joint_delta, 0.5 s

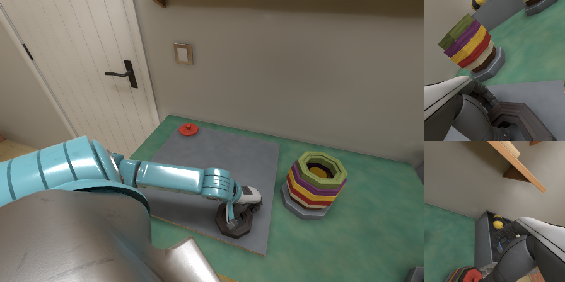R joints 115 19 -67 79 70 -103 55, 540 -89 520, 0 0 -100, 100 0 0, 96, tips 15 -12 123, 21 106 124, 4 106 125. L joints 3 53 -31 124 18 -59 43, 381 257 33, 0 0 -100, -99 17 0, 42, tips 15 -18 124, 21 -75 125, 4 -75 125. Torso joints 354. Base. Camera 103 67 618, 45 60 -66, 80 -60 0

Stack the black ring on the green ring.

L500500500499500500500477t500490500i500511500m500512500 B500500500
